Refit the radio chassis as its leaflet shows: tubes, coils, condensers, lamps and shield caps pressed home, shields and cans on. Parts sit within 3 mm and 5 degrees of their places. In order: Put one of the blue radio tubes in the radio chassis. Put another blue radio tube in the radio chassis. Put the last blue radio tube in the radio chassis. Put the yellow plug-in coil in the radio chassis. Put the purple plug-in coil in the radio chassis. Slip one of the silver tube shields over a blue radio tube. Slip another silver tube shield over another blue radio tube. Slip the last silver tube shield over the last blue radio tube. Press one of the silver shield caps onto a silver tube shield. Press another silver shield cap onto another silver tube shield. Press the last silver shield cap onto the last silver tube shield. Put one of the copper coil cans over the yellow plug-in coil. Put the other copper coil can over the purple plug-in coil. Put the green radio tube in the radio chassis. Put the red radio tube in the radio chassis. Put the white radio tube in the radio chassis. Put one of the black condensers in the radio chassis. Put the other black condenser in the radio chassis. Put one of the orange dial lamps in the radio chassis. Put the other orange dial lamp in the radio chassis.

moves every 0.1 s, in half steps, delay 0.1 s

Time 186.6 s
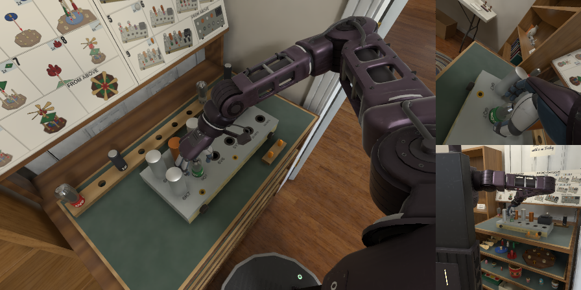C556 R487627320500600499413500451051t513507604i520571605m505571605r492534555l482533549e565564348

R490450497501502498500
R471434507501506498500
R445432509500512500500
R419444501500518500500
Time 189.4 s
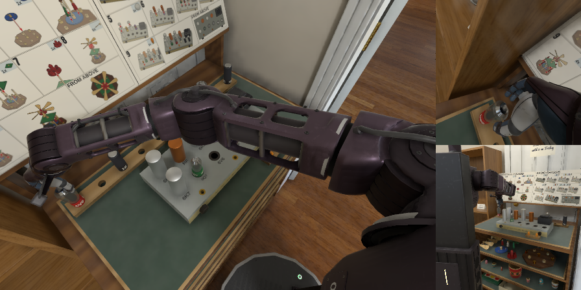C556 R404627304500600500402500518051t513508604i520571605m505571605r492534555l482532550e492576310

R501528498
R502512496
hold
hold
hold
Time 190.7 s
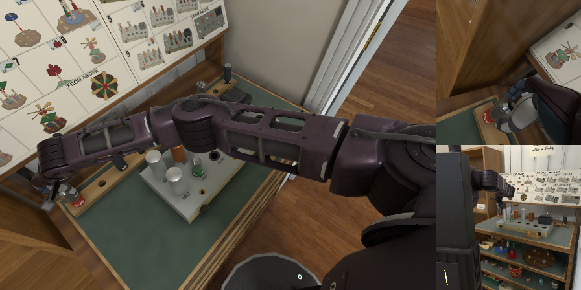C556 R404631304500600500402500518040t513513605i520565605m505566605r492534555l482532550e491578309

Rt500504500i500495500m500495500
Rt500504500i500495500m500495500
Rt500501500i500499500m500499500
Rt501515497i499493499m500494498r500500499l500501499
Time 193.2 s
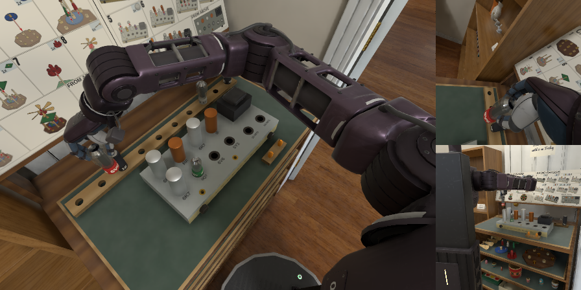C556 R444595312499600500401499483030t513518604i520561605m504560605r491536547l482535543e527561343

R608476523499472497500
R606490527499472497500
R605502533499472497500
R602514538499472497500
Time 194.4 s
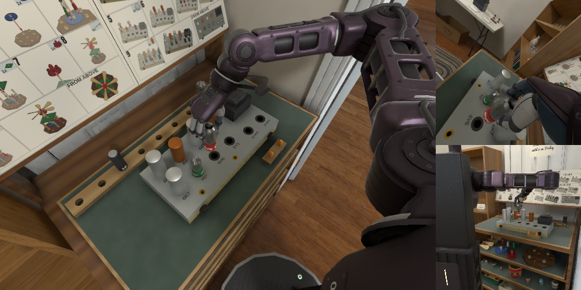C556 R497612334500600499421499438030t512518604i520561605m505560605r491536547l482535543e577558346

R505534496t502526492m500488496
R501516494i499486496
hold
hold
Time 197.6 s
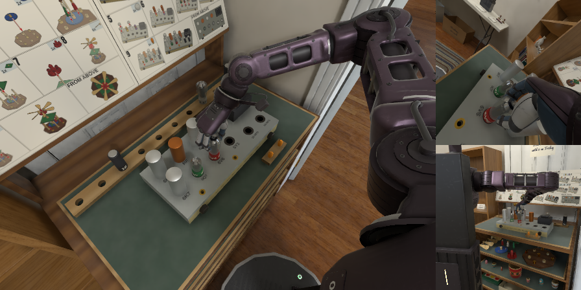C556 R497622335500600499423499436030t512518604i520560605m504560605r491536547l482535543e576559346

Rt502519495i499490498m500491497
Rt499500500i500499500m500499500
Rt500498500i500502500m500502500
Rt500497500i500504500m500504500
Rt501490499i500511500m500511500r500500501l500500501
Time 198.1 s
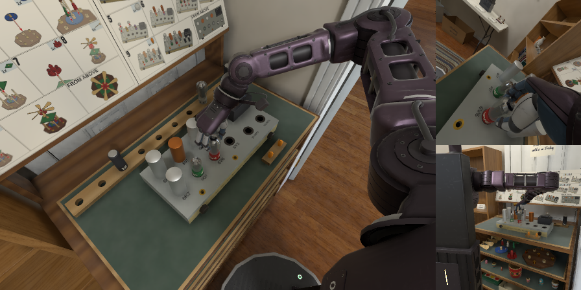C556 R497621335499600500423499436036t512514605i520563605m504562605r491536547l482535543e576559346

R498504495t501489499i500509500r501497503l500498504
Rt501494500i500505500m501505500r500499505l500499503
Rt500500501r500499503l501498504
Rr500500502l500500502
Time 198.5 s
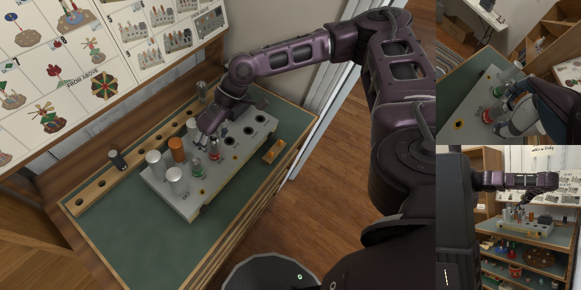C556 R497622335499600499423499436053t513506604i520571605m505570605r491534551l482534546e576559346

R499504493t500502500r500500502
R499492493l500500501
R499474493r500500502
R496452507501504498500r500500502l501500501
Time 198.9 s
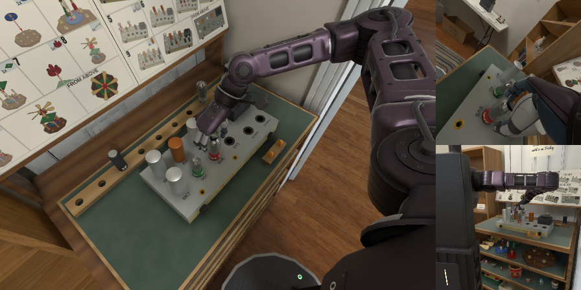C556 R497619335500600500423499436050t513508604i520571605m505570605r492534553l482533548e576558346

R491440529501514498500l501500501
R487440552500524500500r500500501
R487450570498534499500r500500501l500500501
R487466577501536498500
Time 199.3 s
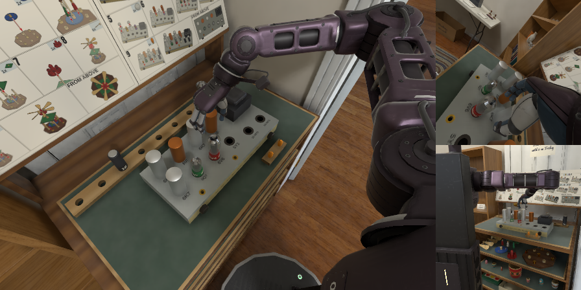C556 R496608345500600499414499449050t513508604i520571605m505570605r492534555l482533549e578557346

R485482576501538498500l500499501
R486496572501538498500
R487506568500538500500
R488514567500540500500
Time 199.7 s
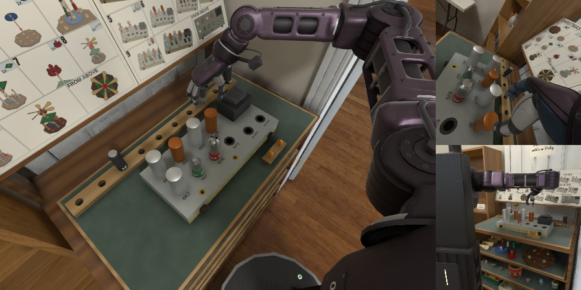C556 R493605362500600499404500474050t513508604i520571605m505570605r492534556l482533550e577557346

R489520565501540498500
R488520564501538498500
R487518566503538499500
R486520567503538499500
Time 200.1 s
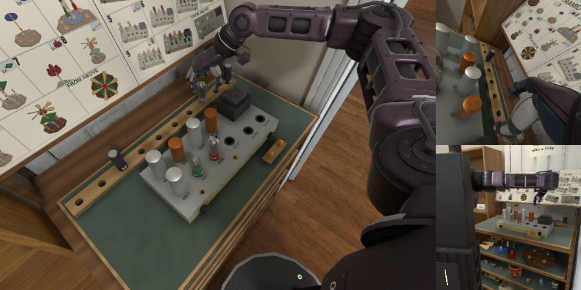C556 R491609377500600499400500501050t513508604i520571605m505570605r492534556l482532550e574558347

R485524569501538498500e454516509
R483532568501536498500e447518510
R481538567501532498500e437522507
R481538556503526499500
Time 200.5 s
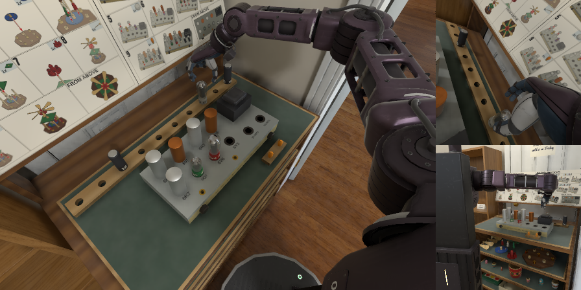C556 R488615392500600498403501526050t513508604i520571605m505570605r492534556l482532550e565561348

R486530538503518499500
R493520517503510499500
R497508501
hold
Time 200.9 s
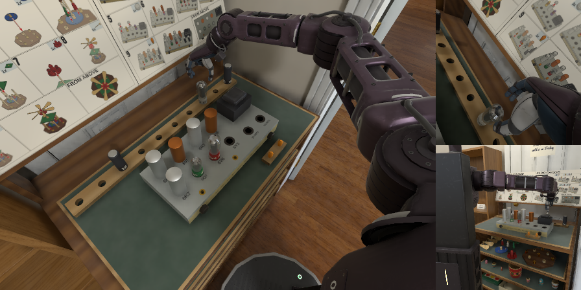C556 R486619399500600499406500534050t513508604i520571605m505570605r492534556l482532550e560563349

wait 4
R501498489
hold
hold
R501526489
R501552489
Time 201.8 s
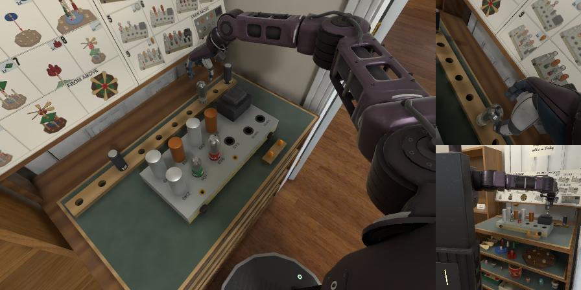C556 R486619399500600500406500534050t513508604i520571605m505570605r492534556l482532550e560563349

R501560489
R501546489
R501524489
R501506489
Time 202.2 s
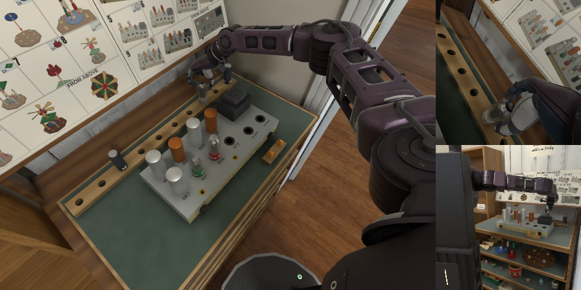C556 R486631399500600499406500534050t513508604i520571605m505570605r492534556l482532550e558567348

hold
hold
R500498488t500505500i500495500m500495500
hold
Rt500505500i500495500m500495500
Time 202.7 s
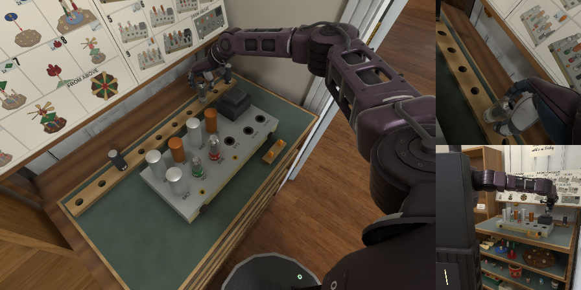C556 R486631400500600500406500534046t513510604i520568606m505568605r492534556l482532550e557567348

Rt500504500i500495500m500495500
Rt500504500i500495500m500495500
Rt500504500i500494500m500495500
Rt500504500i500494500m500495500
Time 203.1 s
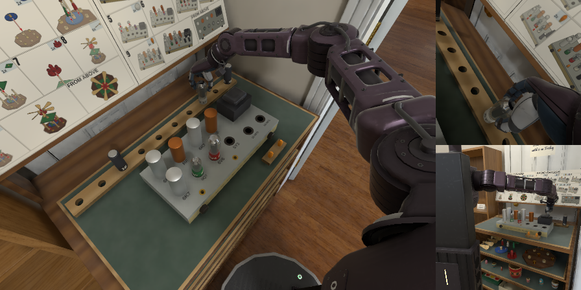C556 R486631399500600500406500534035t513515604i520562606m505562605r492534556l482532550e557567348

Rt500499500i500497500m500500499
Rt501514497i499494498m500494497r500500499l500500499
Rt502529491i498487496m499487495r500500497l501500498
Rt504539485i498482494m499483494
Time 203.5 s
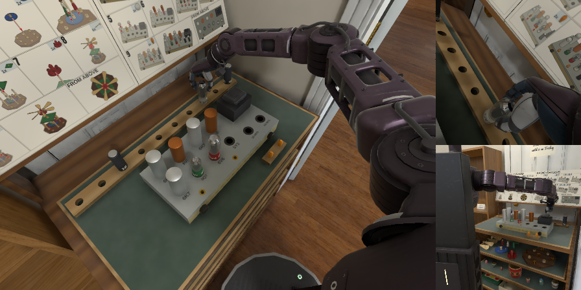C556 R486631399500600500406500534032t513516604i520559605m505560604r492534555l482532550e557567348

Rt504537485l501500498
R501498487t504537485i498481494m500481493r500500498l501500498
Rr500500498
R501500489r500500498l500500498
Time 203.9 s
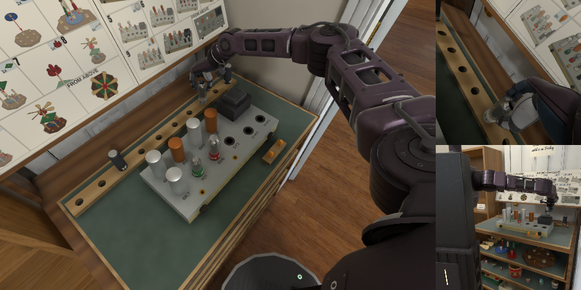C556 R486631399500600500406500534030t513517604i521559605m506560605r492534552l483533547e557567348

hold
R501492489i497481494r500500498l500500498
R502474488
R505450482500498500500
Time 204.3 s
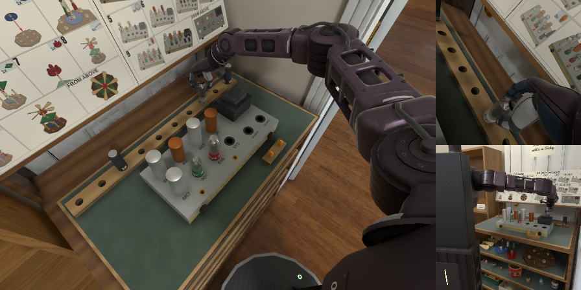C556 R486631399500600500406500534030t513517604i521559605m506560605r492533550l482533545e558566348

R511428472501490498500r500501498l500501499
R518414460499484497500
R527406446498478499500
R536408435498472499500
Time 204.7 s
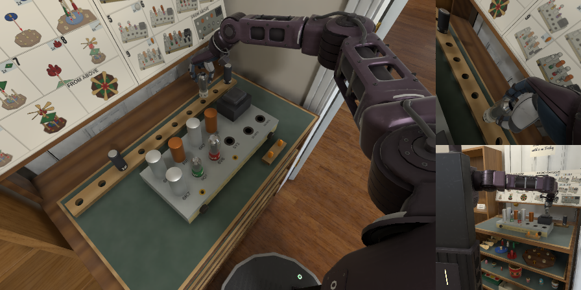C556 R489616395500600500404500527030t513517604i521559605m506560605r492534548l482534544e567560348

R541416429498468499500
R548428421498468499500
R550444413498466499500
R549472406498466499500e558488482
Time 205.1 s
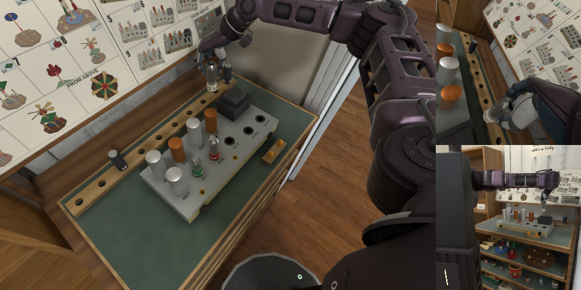C556 R498600381500600501400500506030t513517604i521559605m506560605r492534548l482534544e581554345

R545506401498464499500e552496481
R536536397498466499500
R525556400496468498500
R516568408496472498500
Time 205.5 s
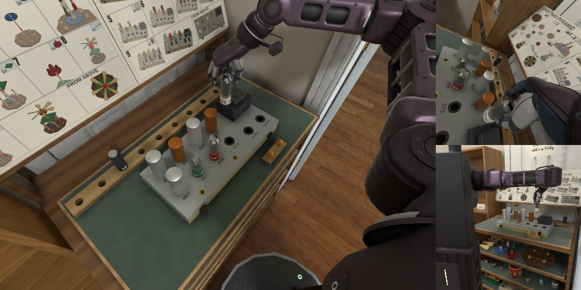C556 R507602362500600501402500482030t513517604i521559605m506560605r492534548l482534544e591552340

R506574426496478498500
R500568443498484499500t505537484r500501499l500501499
R497554460498490499500
R498534474499494497500
